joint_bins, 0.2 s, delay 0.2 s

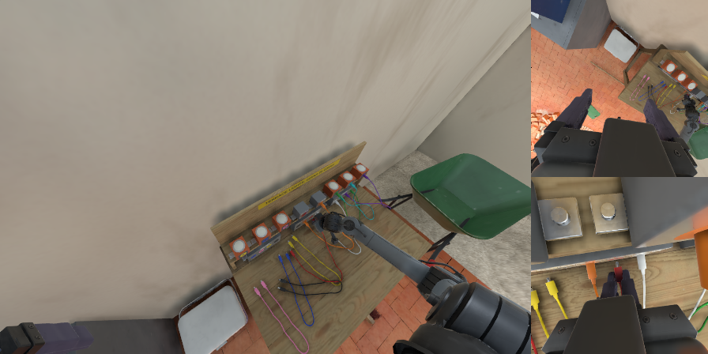R joints -18 38 0 88 -25 -42 41, 383 -494 56, 39 -18 -90, -4 -98 18, 12. L joints 162 43 -120 129 -77 53 -169, 321 210 653, 0 0 -100, 38 -92 0, 94. Torso joints 628. Base. Camera 221 -44 955, 50 -36 -79, -58 -81 0

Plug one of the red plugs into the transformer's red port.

137 127 126 123 125 126 127 1 128 128 128 127 128 128 127 255 128 128 128 128
